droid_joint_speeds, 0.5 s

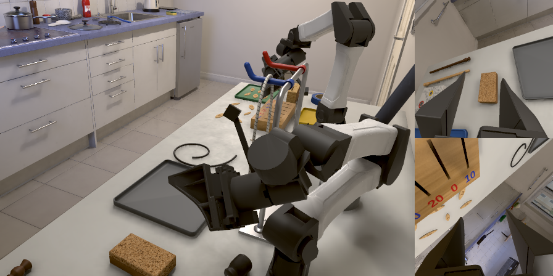R joints -44 -5 122 56 34 -36, 314 -370 118, 63 55 -55, -16 78 60, 75. L joints -63 -77 157 48 45 113, 254 355 177, 88 18 -44, -10 -83 -55, 63. Camera 25 803 506, 35 -83 -44, -91 -41 5

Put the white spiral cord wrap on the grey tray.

[0.00, 0.00, 0.00, 0.00, 0.00, 0.00, 0.00, 0.13, 0.86, -0.68, 0.05, -0.27, -1.41, 0.31]
